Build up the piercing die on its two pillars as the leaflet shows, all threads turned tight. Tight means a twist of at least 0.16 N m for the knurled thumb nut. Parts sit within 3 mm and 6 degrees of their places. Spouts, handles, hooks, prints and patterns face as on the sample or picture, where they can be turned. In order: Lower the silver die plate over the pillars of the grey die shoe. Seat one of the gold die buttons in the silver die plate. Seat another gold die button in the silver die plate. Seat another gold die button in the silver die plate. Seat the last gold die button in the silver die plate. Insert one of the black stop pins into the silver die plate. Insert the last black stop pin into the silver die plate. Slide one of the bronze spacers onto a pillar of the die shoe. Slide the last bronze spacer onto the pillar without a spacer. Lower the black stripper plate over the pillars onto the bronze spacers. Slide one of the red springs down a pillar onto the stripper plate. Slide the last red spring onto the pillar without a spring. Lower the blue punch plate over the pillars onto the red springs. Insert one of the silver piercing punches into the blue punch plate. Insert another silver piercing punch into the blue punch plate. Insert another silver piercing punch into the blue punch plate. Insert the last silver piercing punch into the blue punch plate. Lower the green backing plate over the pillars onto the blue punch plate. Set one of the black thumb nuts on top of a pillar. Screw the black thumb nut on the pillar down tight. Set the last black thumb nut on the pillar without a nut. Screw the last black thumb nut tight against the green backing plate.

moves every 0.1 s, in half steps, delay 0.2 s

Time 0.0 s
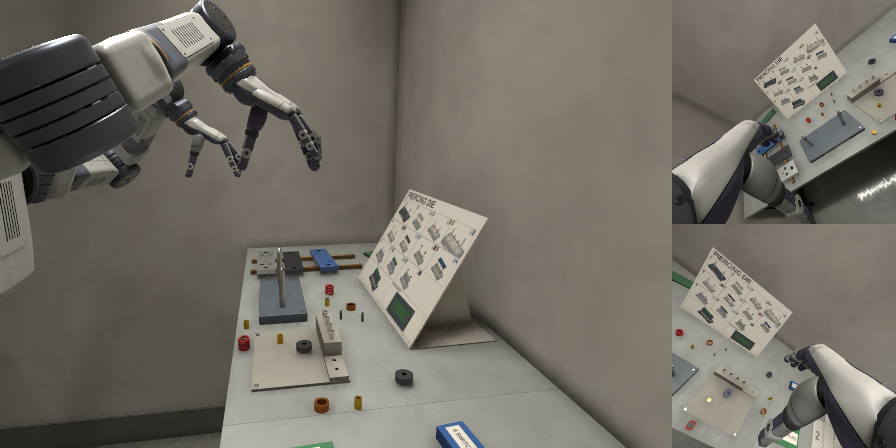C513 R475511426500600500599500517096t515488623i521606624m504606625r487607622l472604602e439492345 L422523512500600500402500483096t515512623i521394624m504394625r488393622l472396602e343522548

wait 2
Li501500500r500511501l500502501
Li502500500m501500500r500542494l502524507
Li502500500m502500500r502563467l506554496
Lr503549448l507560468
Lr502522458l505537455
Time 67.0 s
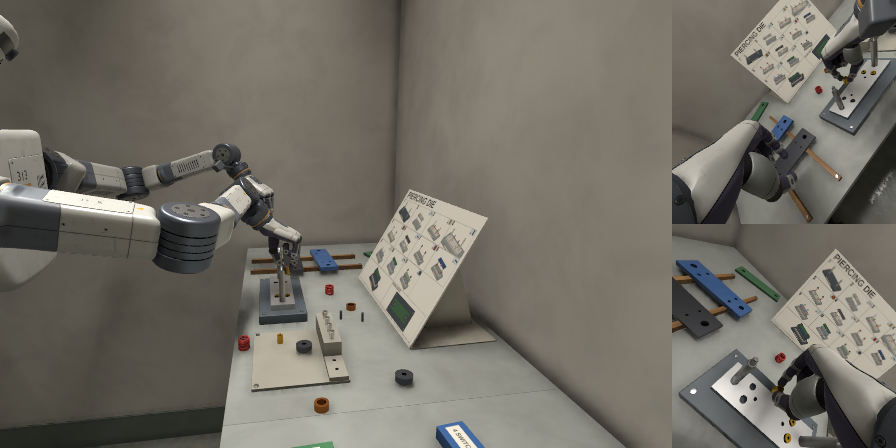C513 R466585509504600501594496534001t516535624i516557624m507545563r490543555l478542551e437538417 L441564563500600500402500518011t515472624i515434625m506457574r490460566l479461559e339538572

R499520504
R500510500
hold
L500500500
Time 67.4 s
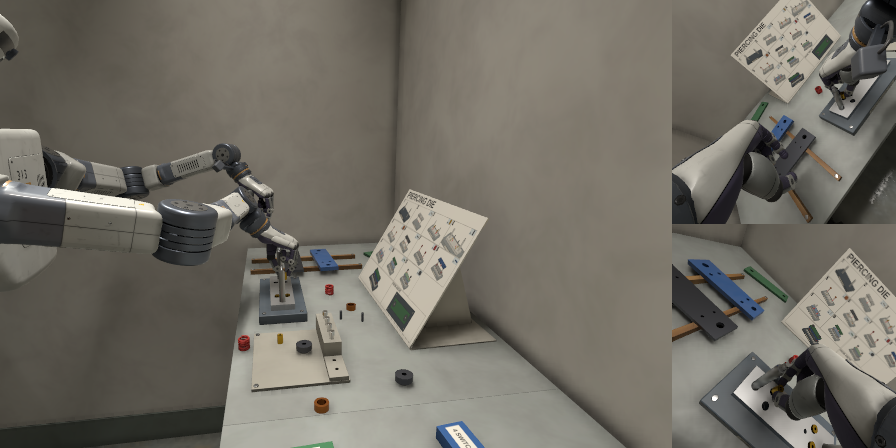C513 R465590513504600502594495534001t516535624i516557624m507545563r490543555l478542551e436539420 L441564562500600500402500518011t515472624i515434625m506457574r490460566l479461559e339538572

hold
hold
R502502499
R502502499
R502504499
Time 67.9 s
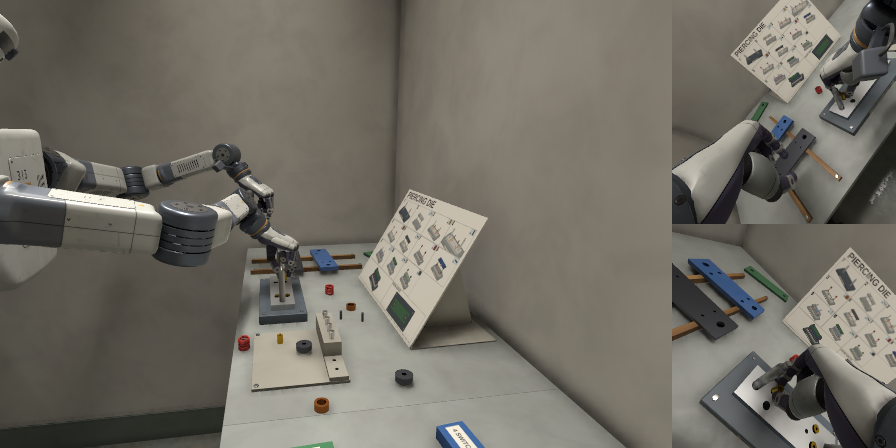C513 R465590513504600502594495534001t516535624i516557624m507545563r490543555l478542551e436539420 L441564562500600500402500518011t515472624i515434625m506457574r490460566l479461559e339538572

R502506499502500499500
R499506496512500492500
R496504493525500481500
R493502492536500476500
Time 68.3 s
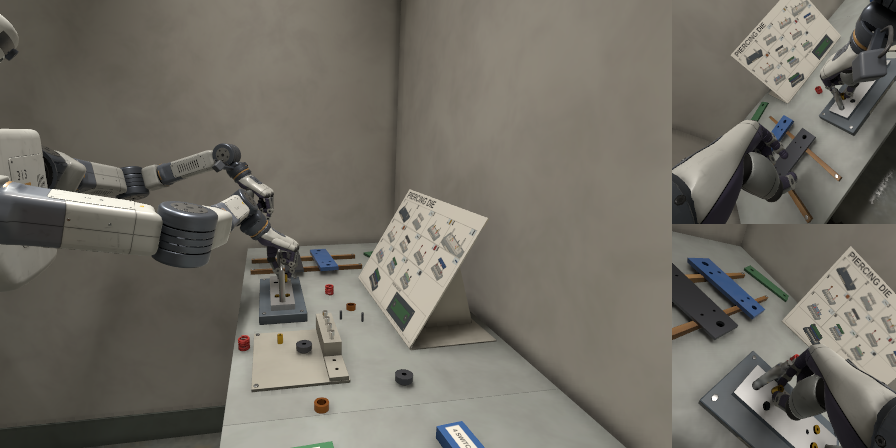C513 R465591513507600506594491533001t516535624i516557624m507545563r490543555l478542551e436540418 L441564563500600500402500518011t515472624i515434625m506457574r490460566l479461559e339538572

R493502490536500476500
R493504490524500484500
R494504494508500493500e505504484
R500502500490500507500
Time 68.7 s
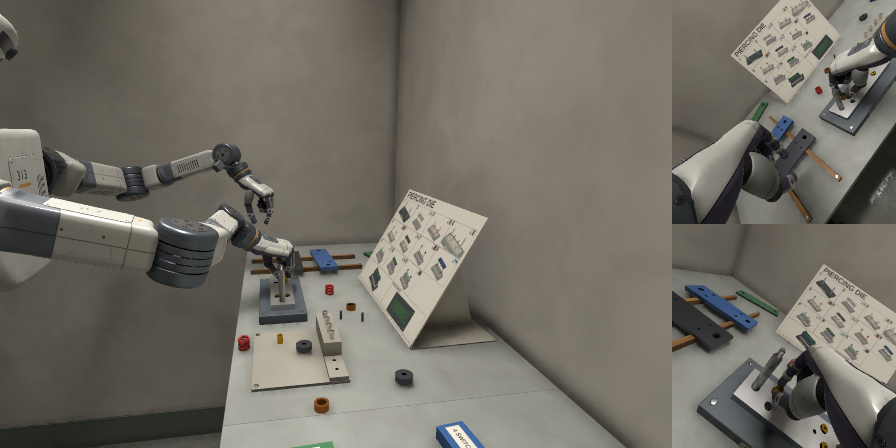C513 R464591511520595525591472530001t516535624i516557624m507545563r490543555l478542551e438546409 L441564562500600500402500518011t515472624i515434625m506457574r490460566l479461559e339538572

R506500506474500517500
R508498512466500524500
R508498512466500524500t500507498
R505498509476500518500
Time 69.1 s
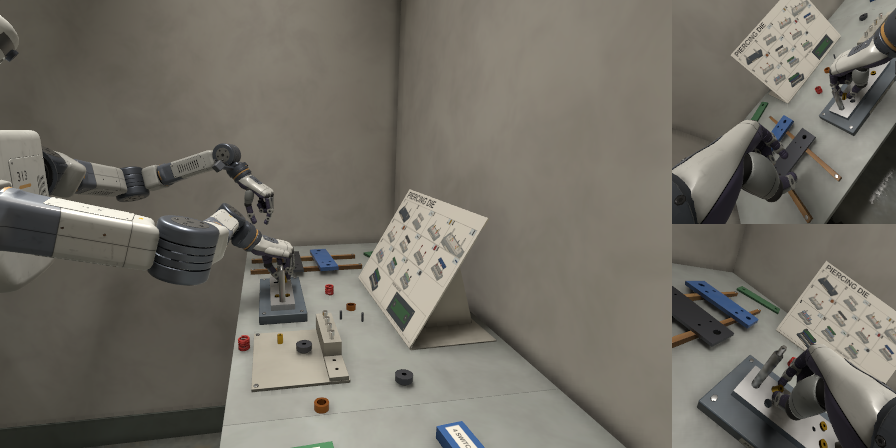C513 R465591512512598513593484533001t516535624i516557624m507545563r490543555l478542551e438542414 L441564562500600500402500518011t515472624i515434625m506457574r490460566l479461559e339538572

R504498505487500511500
R501502502
R501504502
hold
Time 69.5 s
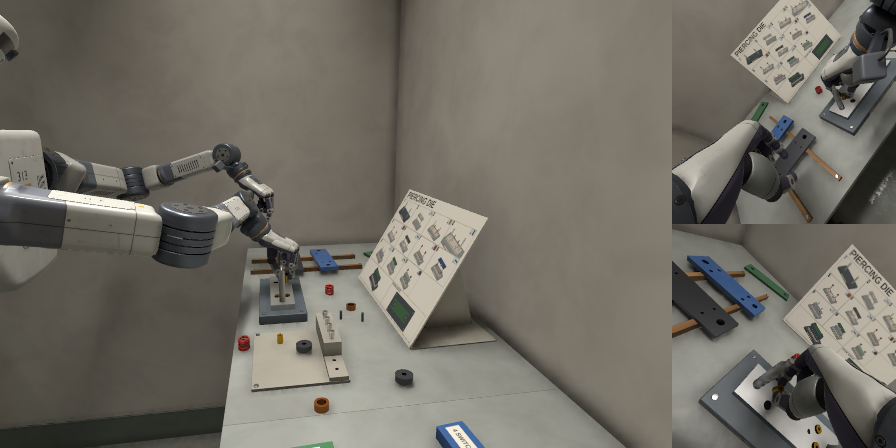C513 R465591513503600501594496534001t515536624i516558624m507545563r490543555l478542551e436540420 L441564562500600500402500518011t515472624i515434625m506457574r490460566l479461559e339538572

hold
hold
R500496500
R500494500
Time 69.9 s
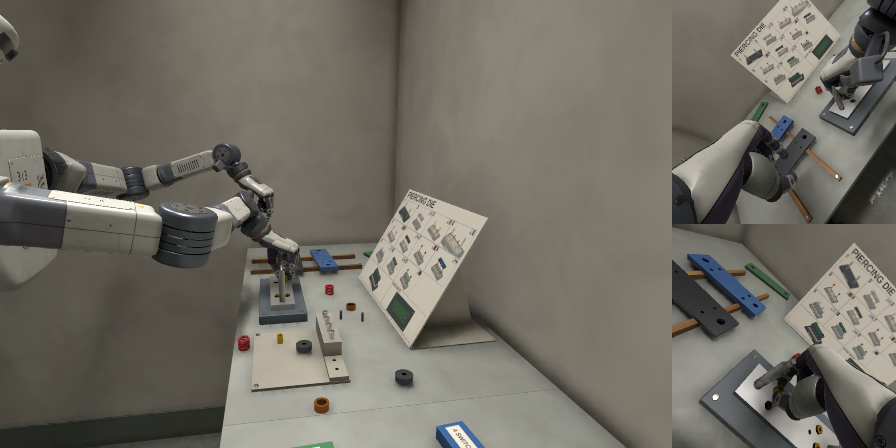C513 R465592513504600501594496534001t515536624i516558624m507545563r490543555l478542551e436540420 L441564562500600500402500518011t515472624i515434625m506457574r490460566l479461559e339538572

R500492500
R499494498501500497500
R499496496513500489500
R498500492527500481500
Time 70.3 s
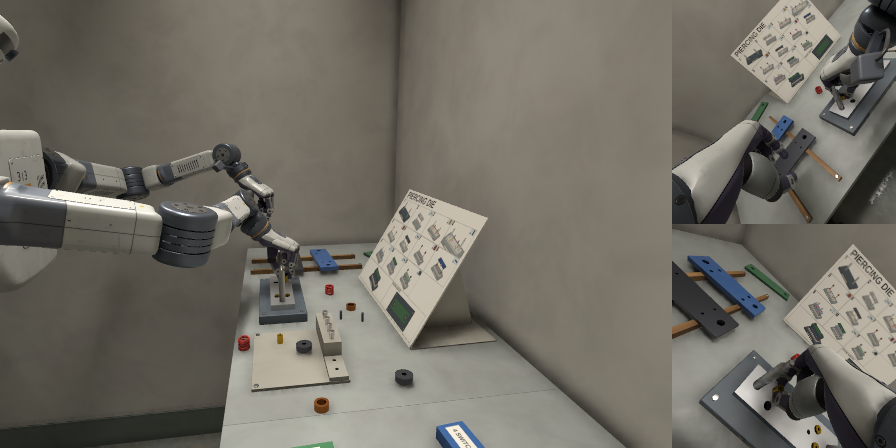C513 R465591513504600502594496534001t515536624i516558624m507545563r490543555l478542551e436540420 L441564562500600500402500518011t515472624i515434625m506457574r490460566l479461559e339538572

R495504491536500476500e516526444
R493506490534500476500
R491504490524500484500
R493504492509500495500
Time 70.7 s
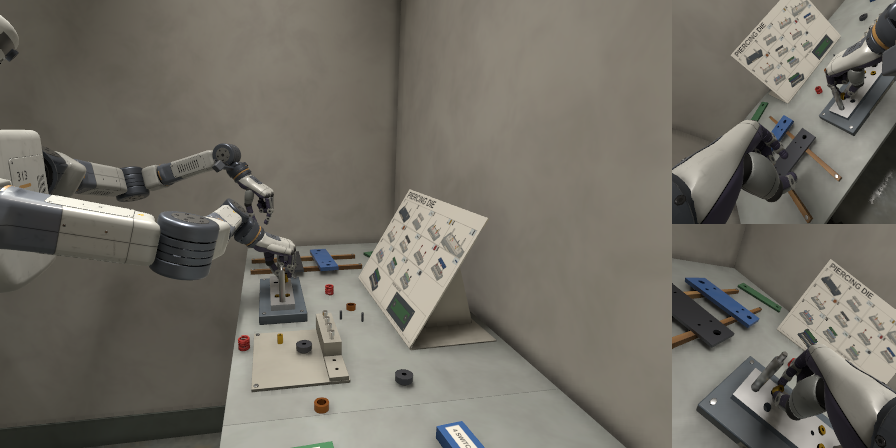C513 R465591512518596521592476531001t515536624i516558624m507545563r490543555l478542551e438544411 L441564562500600500402500518011t515472624i515434625m506457574r490460566l479461559e339538572

R500500500490500507500
R506500506474500517500
R508498512468500523500
R508498512466500524500
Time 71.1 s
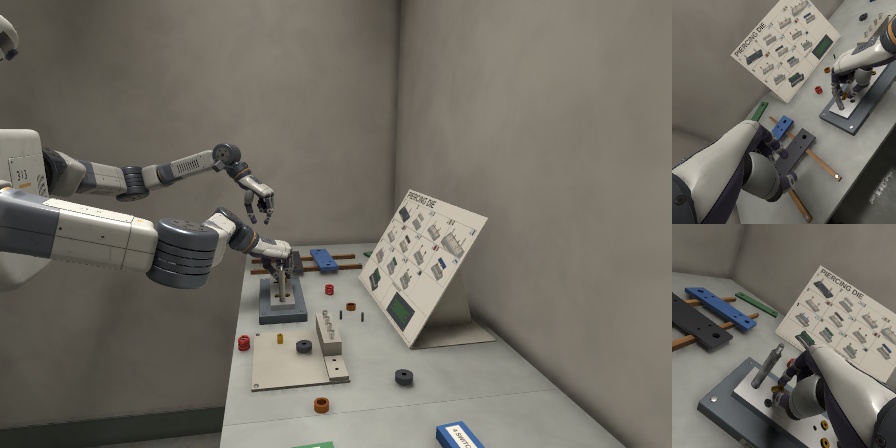C513 R465591512514598516593481532001t515536624i516558624m507545563r490543555l478542551e438544411 L441564562500600500402500518011t515472624i515434625m506457574r490460566l479461559e339538572

R505500509476500518500
R504498505486500509500
R501502502
R501502502
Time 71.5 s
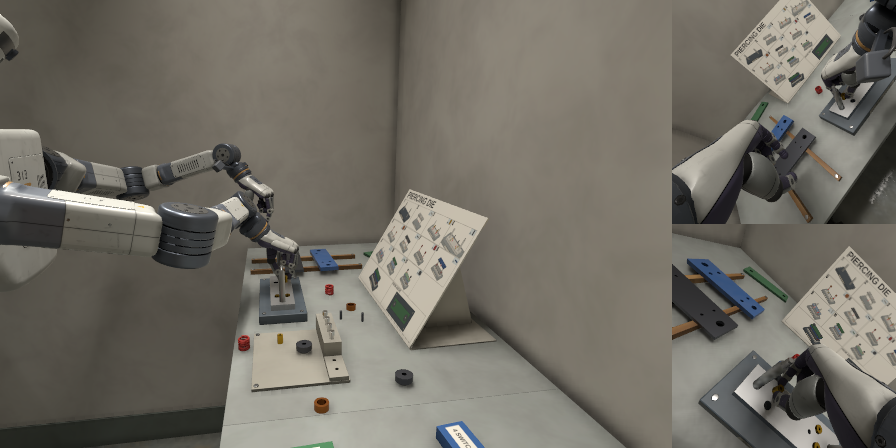C513 R465591513504600502594496534001t515536624i516558624m507545563r490543555l478542551e436540419 L441564563500600500402500518011t515472624i515434625m506457574r490460566l479461559e339538572

R500504500
hold
R500502500
hold
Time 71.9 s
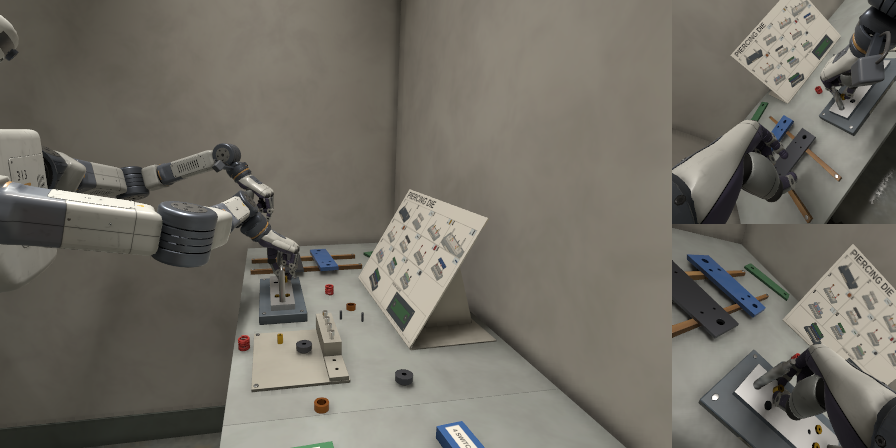C513 R465592513504600501594496534001t515536624i516558624m507545563r490543555l478542551e436540420 L441564562500600500402500518011t515472624i515434625m506457574r490460566l479461559e339538572

hold
R500498500500484500500
R500496500500468500500e515492474
R502496499500458500500
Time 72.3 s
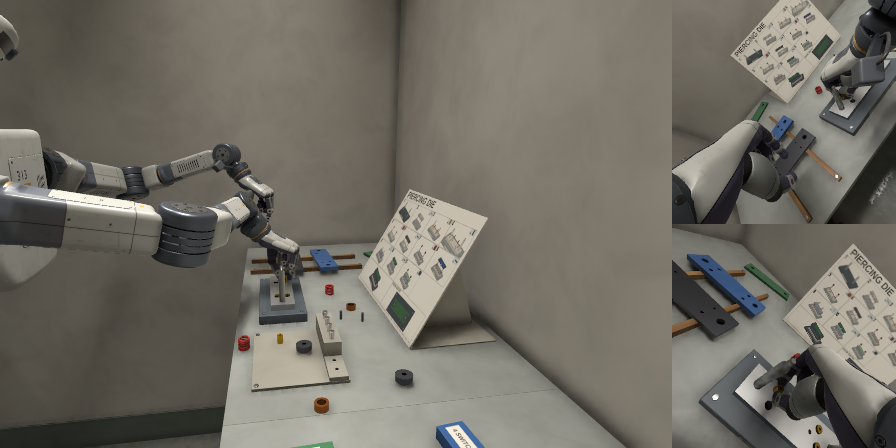C513 R465592513504600502593496536001t515536624i516558624m507545563r490543555l478542551e436540419 L441564562500600500402500518011t515472624i515434625m506457574r490460566l479461559e339538572

R502496499500458500500
R502498499500458500500
R500498500500458500500
R500500500500456500500
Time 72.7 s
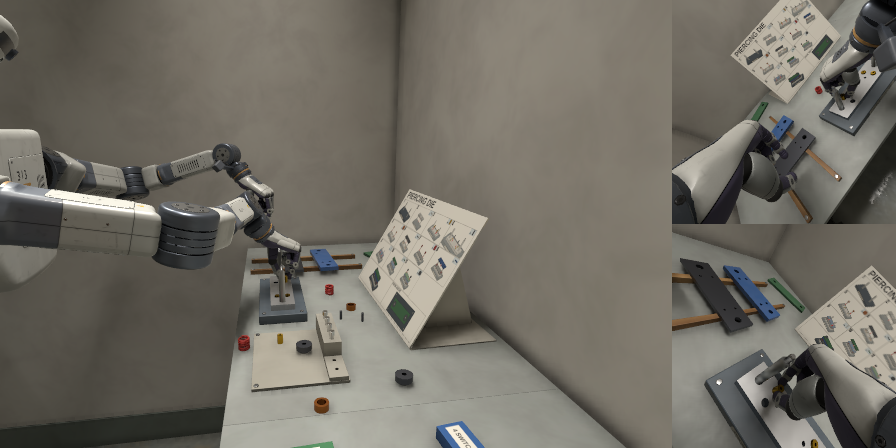C513 R466591513504600502580496560001t515536624i516558624m507545563r490543555l478542551e439539413 L441564562500600500402500518011t515472624i515434625m506457574r490460566l479461559e339538572

R502500499501458502500
R502500499501458502500
R500500500501460502500t502507498i500495499e506496487
R500502500502472499500
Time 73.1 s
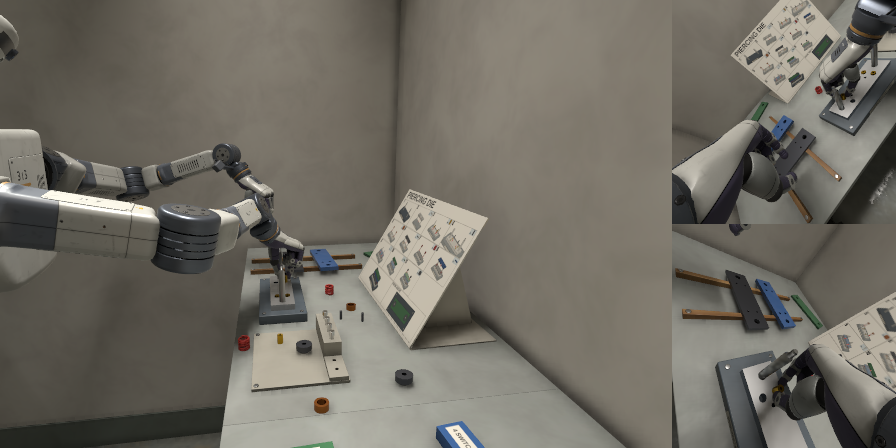C513 R466591513502600503558496581001t516536624i516558624m507545563r490543555l478542551e440539409 L441564562500600500402500518011t515472624i515434625m506457574r490460566l479461559e339538572

R500504500
hold
Ri501493498
R501504502
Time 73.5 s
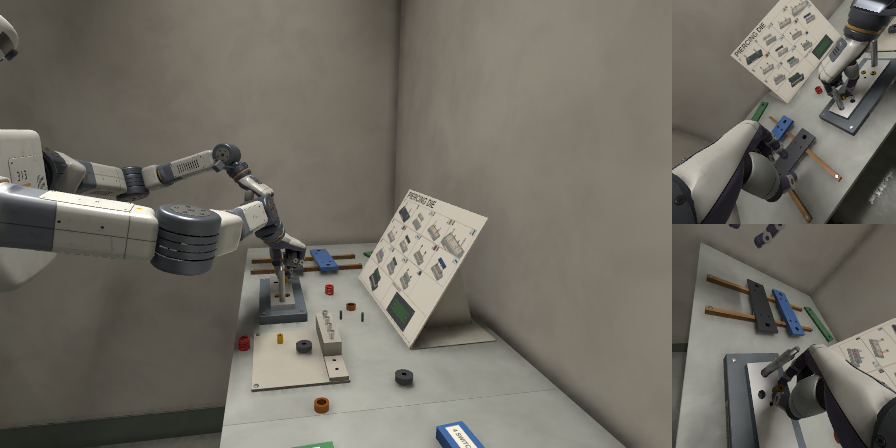C513 R466591513502600504550495586001t517536624i516558625m507545563r490543555l478542551e441539408 L441564562500600500402500518011t515472624i515434625m506457574r490460566l479461559e339538572

hold
Rt500507497
Rt500504499i501497499
R500502500t500500501i500499500
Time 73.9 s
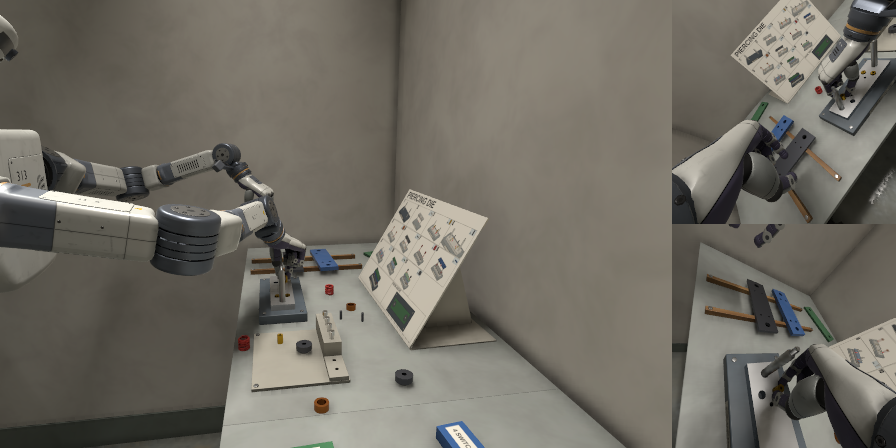C513 R466591513502600504550495586001t517536624i516558625m507545563r490543555l478542551e441539408 L441564562500600500402500518011t515472624i515434625m506457574r490460566l479461559e339538572

R500500500t500498500i500502500
R500498500t500498500i499503500
R500488500
R500474500t500499500
R500470500t500498500i500501500m500501503r500499502l500500502
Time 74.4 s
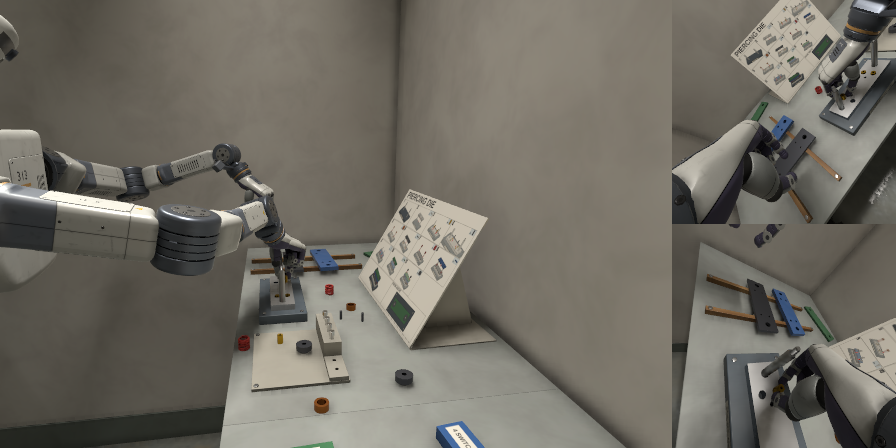C513 R466591513502600504551496586005t517533624i515561625m507545563r490543555l478542551e441539408 L441564562500600500402500518011t515472624i515434625m506457574r490460566l479461559e339538572

Rt499498500i500501500m500499507r500498506l501498505
R498494501i500501500m500499504r500498504l501497506
Rm500499506r500497504l500499503
Rm500499505r500498504l500500502
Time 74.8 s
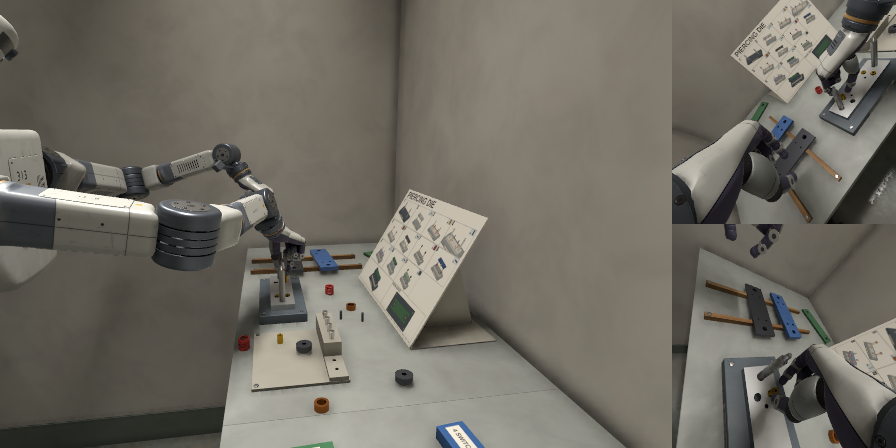C513 R465587513502600504551495586007t516532624i515562625m507544568r490541560l478540555e441537408 L441564562500600500402500518011t515472624i515434625m506457574r490460566l479461559e339538572

Rt499504500i500496500m499500506r500500505l501499503
Rl501499503
R501502502i500496500
Rt500503500i501495500
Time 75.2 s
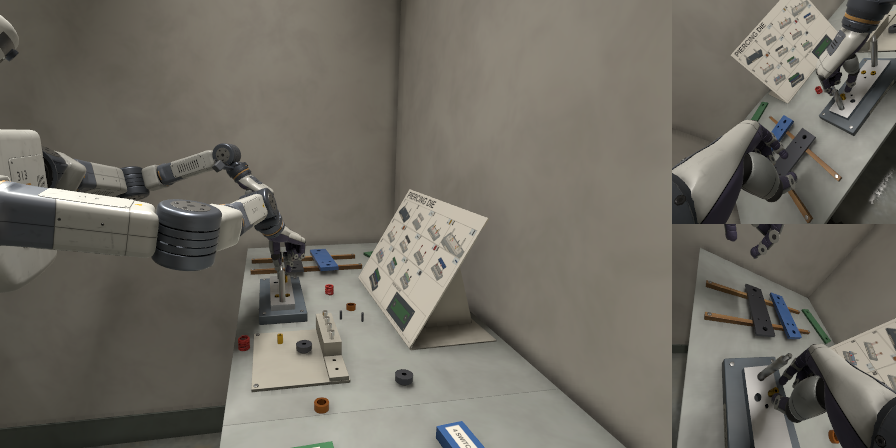C513 R465587513502600504551495586002t515535624i516559625m506544574r490540566l479539559e441537408 L441564562500600500402500518011t515472624i515434625m506457574r490460566l479461559e339538572

R500502500t500503500
Rt500503500i501495500
Rt500504500i500495500
Ri500496500
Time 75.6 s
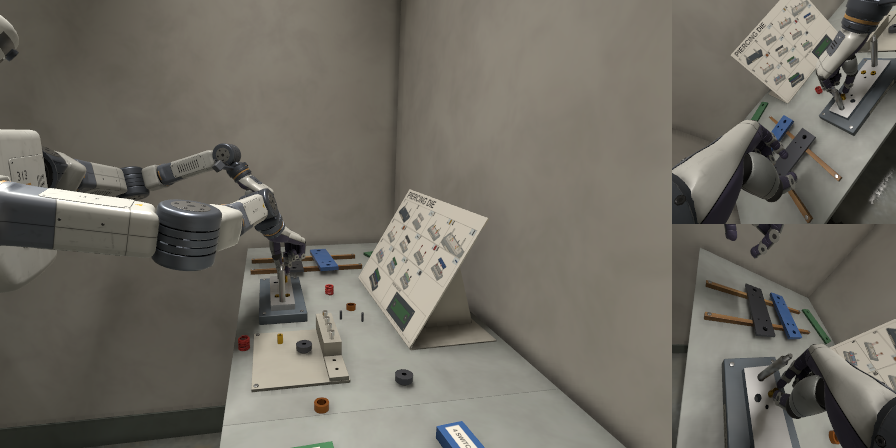C513 R465587513502600504551495586000t515538624i517555626m506544575r490540566l479539559e441537408 L441564562500600500402500518011t515472624i515434625m506457574r490460566l479461559e339538572

Rt500504500
Rt500501500i501497499
Rt500506498i501492497m500500498r500500499l500500499
R500508500t500505498i501494498m501500497r500500497l500500498
R500518500m501500497l501500497
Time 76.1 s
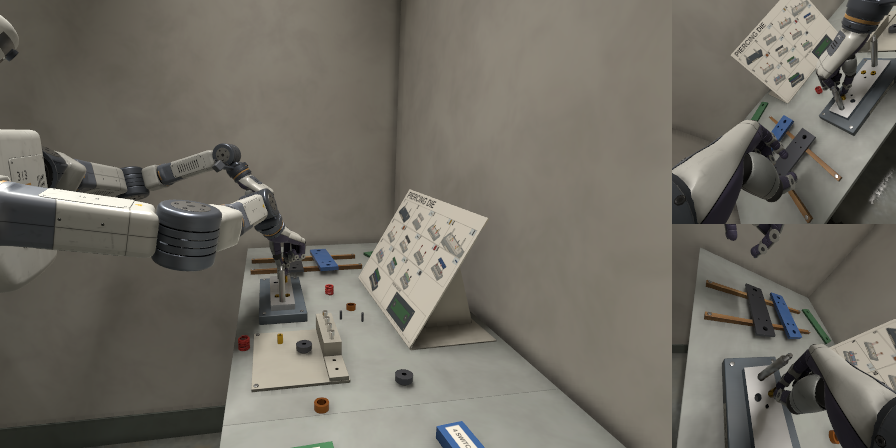C513 R465587513502600504551495586000t515540624i517551625m506544574r490540565l478539559e441537408 L441564562500600500402500518011t515472624i515434625m506457574r490460566l479461559e339538572

R500526500m500500497r500500497
R500526500t501504499m500500497r500501498l500501498
R500532500t501508498i501491497m500500497r500501498
R502538499i501490497m500500497r500500497l500501498
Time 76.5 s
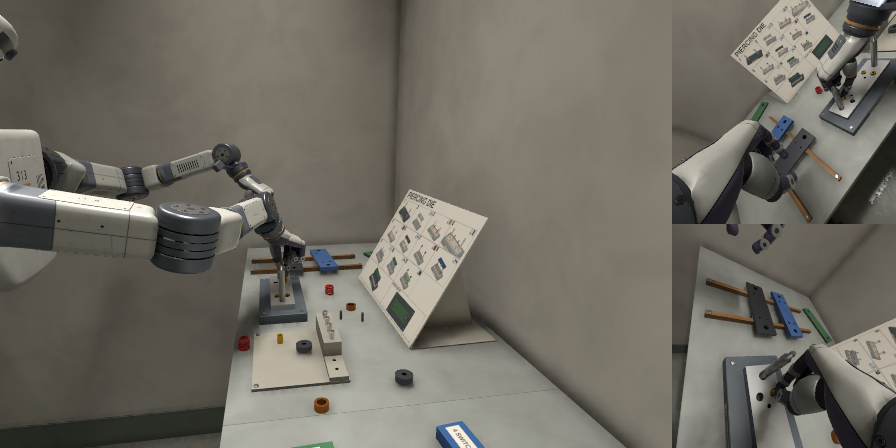C513 R465590513502600505550495586000t515540624i517551625m506544570r490540562l479539556e441538408 L441564562500600500402500518011t515472624i515434625m506457574r490460566l479461559e339538572

R504544499m500500497r500500497l501501498
R504552499t501506499i500497499m500500497l501501498e495516504
R506556498t501505499i500501500m500500501r500501501l500500501
R503556501m500499504r500500503l500499503
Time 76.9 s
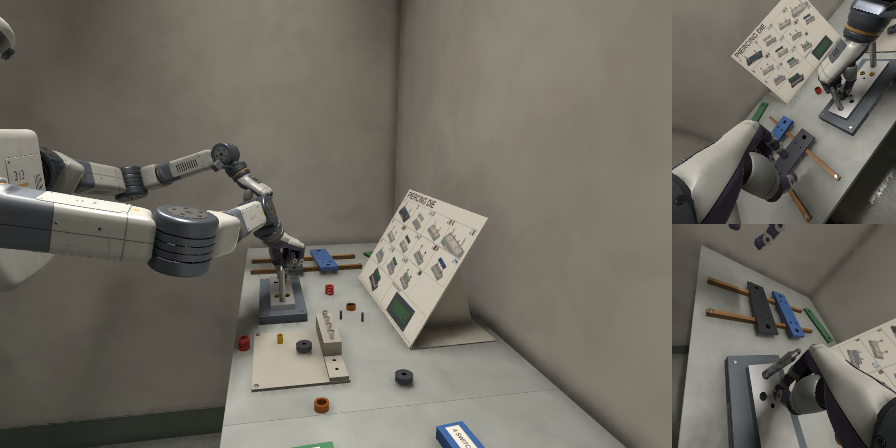C513 R465592513503600505550494586000t514539625i517548624m506544566r490541559l479541554e440540408 L440563562500600500402500518011t515472624i515434625m506457574r490460566l479461559e339538572

R500556506t503509497i502491497m500500501r500501500l500499500
R497556511m500500498l500500499
R494556508r500500497l500501498
R489556499m500500497r499501497l501501498
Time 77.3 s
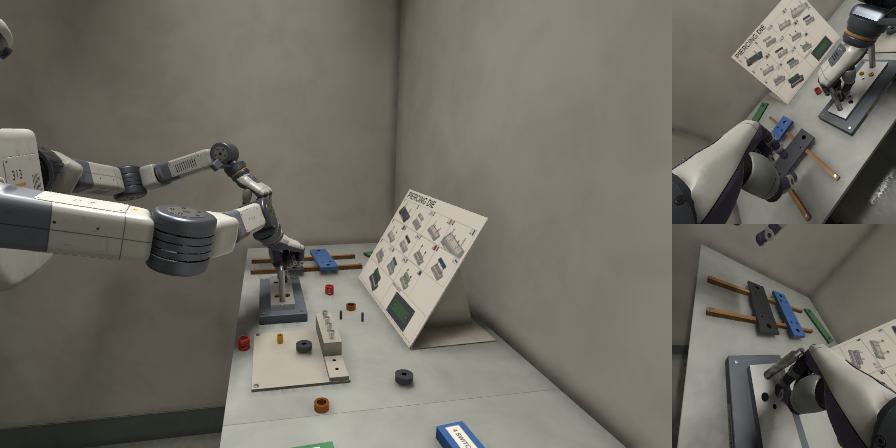C513 R465592514504600506550493586000t510542623i518548625m506544567r490542560l478540554e440540409 L440563561500600500402500518011t515472624i515434625m506457574r490460566l479461559e339538572

R495554491i500496498
R498552486m500501498r500501498l500501498
R504550486m500501498
R510550484t508503501
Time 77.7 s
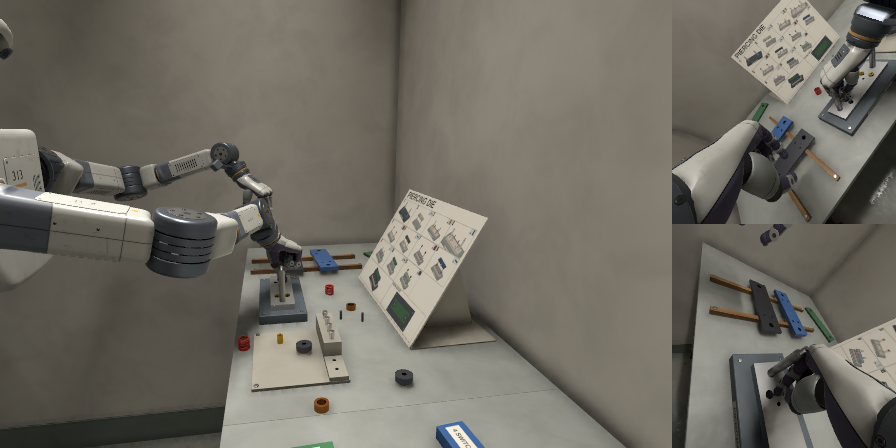C513 R463593513503600506551493586000t508548621i519542622m506545564r490543557l478542552e440540408 L440563562500600500402500518011t515472624i515434625m506457574r490460566l479461559e339538572

R518550484
R525550486
R529550493
R533550498
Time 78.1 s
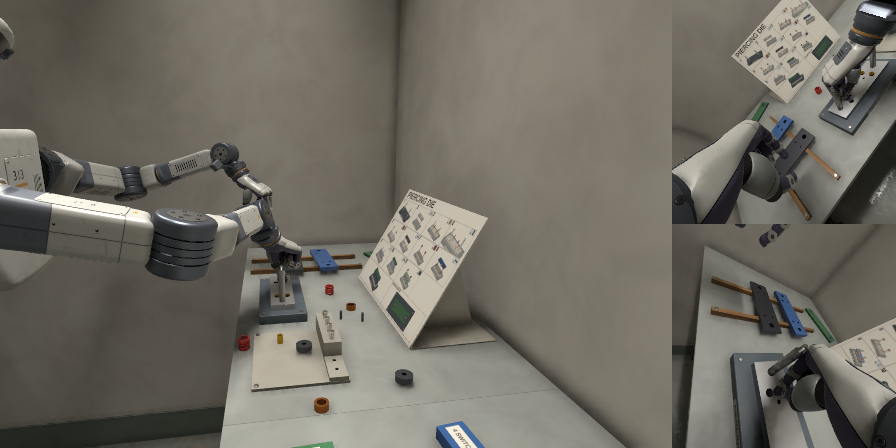C513 R463593512503600507550493586000t509550621i519542622m506545563r490543556l478542551e441541407 L439563562500600500402500518011t515472624i515434625m506457574r490460566l479461559e339538572

R533550504t506501500i501497499
R528550510t505502499i501498499
R512548517t506500501
R504550518i500503501m500500501
